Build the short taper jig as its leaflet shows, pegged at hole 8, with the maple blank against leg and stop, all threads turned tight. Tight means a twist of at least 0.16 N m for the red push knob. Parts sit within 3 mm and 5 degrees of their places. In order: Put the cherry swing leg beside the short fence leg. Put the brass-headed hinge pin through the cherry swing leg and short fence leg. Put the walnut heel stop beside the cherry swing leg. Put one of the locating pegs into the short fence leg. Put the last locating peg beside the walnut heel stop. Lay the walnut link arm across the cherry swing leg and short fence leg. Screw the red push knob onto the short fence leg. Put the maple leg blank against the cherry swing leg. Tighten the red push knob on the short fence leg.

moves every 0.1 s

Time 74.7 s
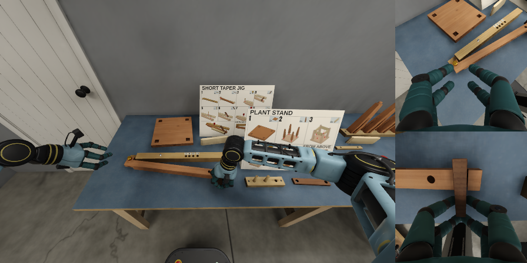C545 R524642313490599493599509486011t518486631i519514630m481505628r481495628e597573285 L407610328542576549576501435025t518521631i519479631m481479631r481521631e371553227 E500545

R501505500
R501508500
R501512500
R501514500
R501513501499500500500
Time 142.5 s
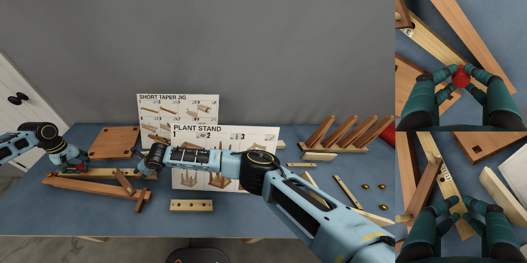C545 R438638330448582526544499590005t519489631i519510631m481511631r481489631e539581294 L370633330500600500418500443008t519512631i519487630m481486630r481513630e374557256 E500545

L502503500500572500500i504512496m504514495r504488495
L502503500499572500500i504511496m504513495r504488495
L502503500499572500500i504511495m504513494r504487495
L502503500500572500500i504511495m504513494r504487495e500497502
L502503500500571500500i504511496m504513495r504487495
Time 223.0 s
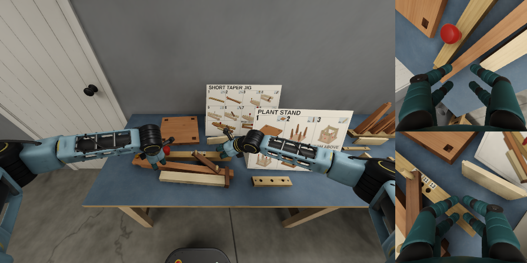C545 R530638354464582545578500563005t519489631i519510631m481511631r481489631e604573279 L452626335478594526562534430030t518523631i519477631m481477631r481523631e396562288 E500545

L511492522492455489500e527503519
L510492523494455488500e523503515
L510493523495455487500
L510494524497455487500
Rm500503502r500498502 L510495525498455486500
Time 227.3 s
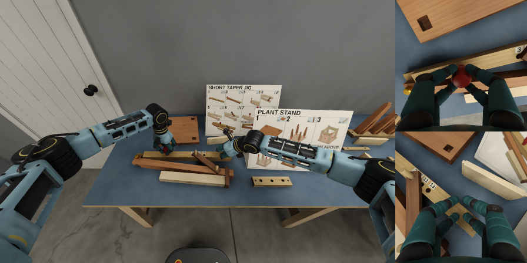C545 R531638354464582545578500563005t519489631i519510631m481511631r481489631e604573279 L461634353500600501592500461012t519514630i519486630m481488630r481513630e411569296 E500545

Rm500504502 L500499499499574500500r500488495
L500498499499574500500
L500498499500574500500r500489496
L500498499500574500500
L500498499500574500500
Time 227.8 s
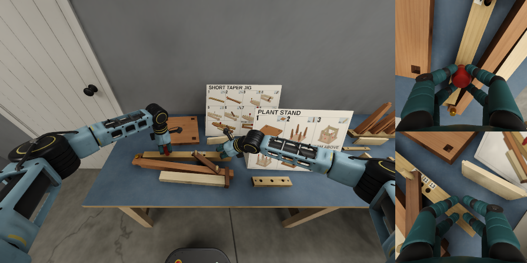C545 R531638354464582545578500563005t519489631i519510631m481511631r481489631e604573278 L461634353500600500517500402012t519514630i519486630m481488630r481513630e411567296 E500545

L500498499500574500500e502494503
L500498499500574500500
Rm500505502 L500498499500574501500
Rr500497502 L500498500500574501500
L500498500500574501500
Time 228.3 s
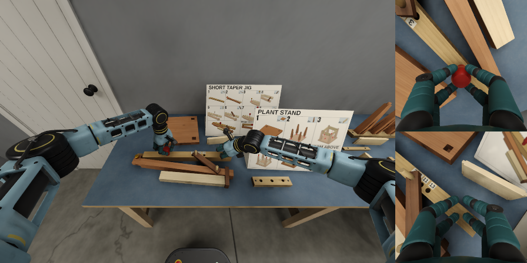C545 R530638354464582545578500563005t519489631i519510631m481511631r481489631e604573278 L461634353500600500427500432012t519514630i519486630m481488630r481513630e411566296 E500545

L500498499500574500500e502497502
L500498499500575500500
L500498499500574500500
L500498499500574501500
Rm500505502 L500498499500574501500e502495502
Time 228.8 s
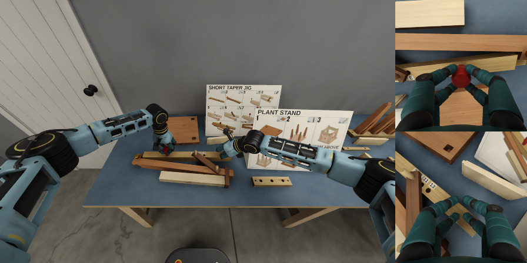C545 R530638354464582545578500563005t519489631i519510631m481511631r481489631e604573278 L461634353500600500403500525011t519514630i519486630m481488630r481513630e411566296 E500545

L499498500500574501500
L499498500500574500500
Rr500497501 L499498500500574500500
L499498499500574500500
L499498499500574500500e500495501
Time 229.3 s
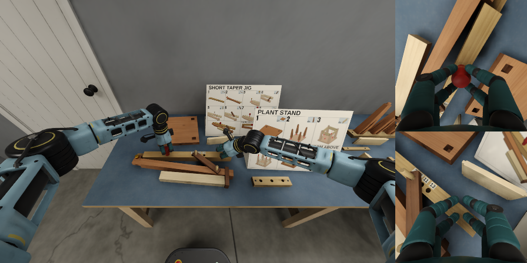C545 R530638354464582545578500563005t519489631i519510631m481511631r481489631e604573278 L461634353500600500468500595011t519514630i519486630m481488630r481513630e411565296 E500545

L499498499500574500500
L499498500500571500500
L499498500500552500500
L500498500500531500500
hold
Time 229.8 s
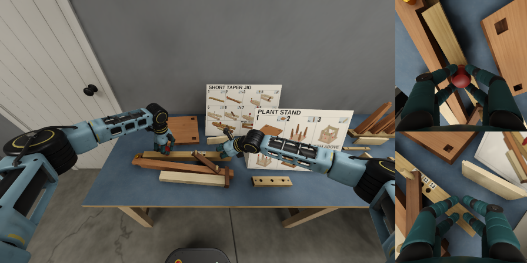C545 R530638354464582545578500563005t519489631i519510631m481511631r481489631e604572279 L461634353500600500548500588011t519514630i519486630m481488630r481513630e411563297 E500545

hold
Rm500506502
hold
Lt500495498i500510496m500509496r500491496
Lt500498500i500503499m500503499r500497499
Lt500501500i500499500m500499500r500501500
Lt500503500i500497500m500497500r500503500
Lt500503500i500497500m500497500r500503500
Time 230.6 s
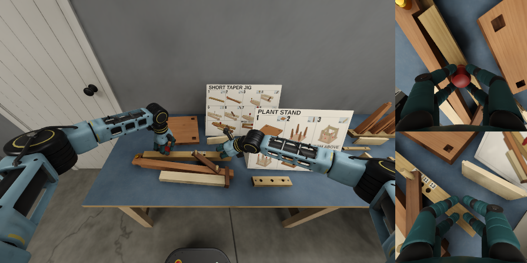C545 R530638354464582545578500563005t519489631i519510631m481511631r481489631e604573279 L461634353500600500551500586015t519516630i519484631m481486631r481515630e411563297 E500545

L499499499
hold
Lr500501500
hold
hold
L500500500500477500500m500500499
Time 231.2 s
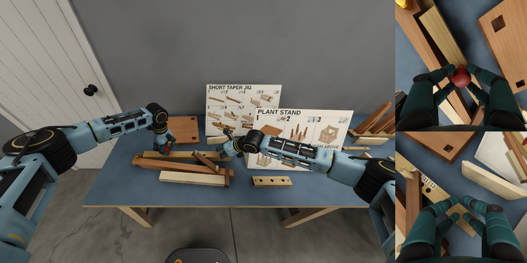C545 R530638354464582545578500563005t519489631i519510631m481511631r481489631e604573279 L461633353500600500551500586019t519518630i519482631m481484631r481518631e411563297 E500545

L500500500500454500500r500500499
Rr500496501 L500500500500436500500e501500500
L500500500500429500500
L500500499500426500500
L500500499500425500500
